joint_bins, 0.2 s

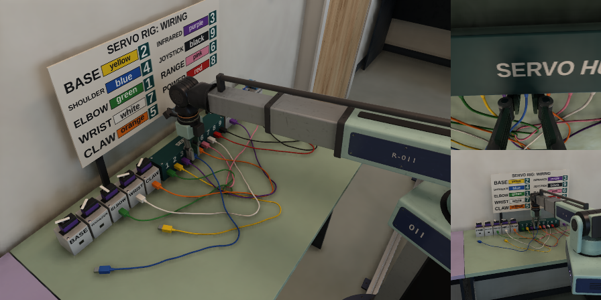R joints 69 83 157 157 0 -87 3, 326 -700 840, -2 6 -100, -95 -32 0, 15. Torso joints 672. Base. Camera 752 72 1608, -44 -62 -65, -81 58 1

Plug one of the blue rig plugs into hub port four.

128 128 129 129 128 128 128 0 128 128 128 128
